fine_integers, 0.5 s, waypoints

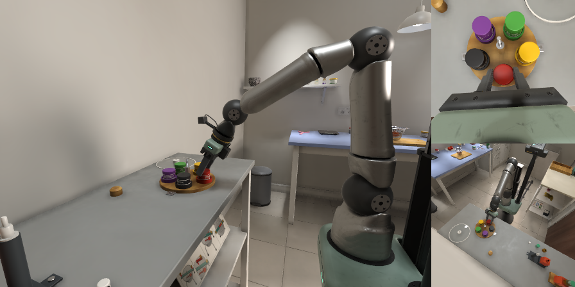R 518 44 53, 50 -1 -87, -2 -100 0, 44. Base. Camera 228 657 288, 36 -91 -21, -93 -37 -1
51756,4442,5334,30309,-371,8037,4354,0,0,0

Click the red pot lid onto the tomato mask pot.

51732,4439,5894,30341,-380,7743,3355,-4,0,-1
